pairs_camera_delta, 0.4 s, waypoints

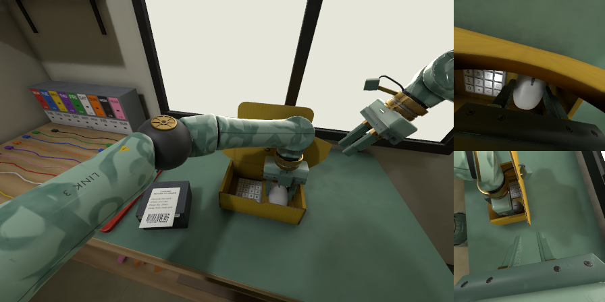R 318 -11 452, -47 62 63, 23 -60 76, 30. L 159 131 523, 0 82 57, 97 13 -19, 55. Base. Head 14 38. Camera 457, 0 -79 -62

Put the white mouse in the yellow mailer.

R: position x=+0 y=+0 z=+0 | L: position x=+0 y=+11 z=+9 rotation rx=+0.5 ry=+0.7 rz=+0.4 grip=-3 | base forward=+0 left=+0 turn_left=+0.0
